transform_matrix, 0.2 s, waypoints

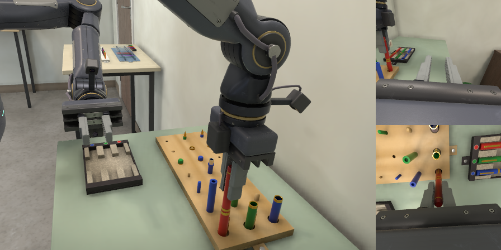R 559 -348 96, 0 0 -100, 0 -100 0, 14. L 371 -199 137, 0 -100 -1, -100 0 0, 26. Base. Camera 347 -657 374, 35 83 -43, 93 -36 6
right matrix: 1.000 -0.002 -0.001 0.559 -0.002 -1.000 0.001 -0.348 -0.001 -0.001 -1.000 0.096; gripper: 0.014
left matrix: 0.000 -1.000 -0.004 0.371 -0.006 0.004 -1.000 -0.199 1.000 0.000 -0.006 0.137; gripper: 0.026
base: 0.000 0.000 0.000

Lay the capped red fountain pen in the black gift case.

right matrix: 1.000 -0.010 0.001 0.558 -0.010 -1.000 0.003 -0.348 0.001 -0.003 -1.000 0.098; gripper: 0.000
left matrix: -0.012 -1.000 -0.004 0.370 0.003 0.004 -1.000 -0.199 1.000 -0.012 0.003 0.136
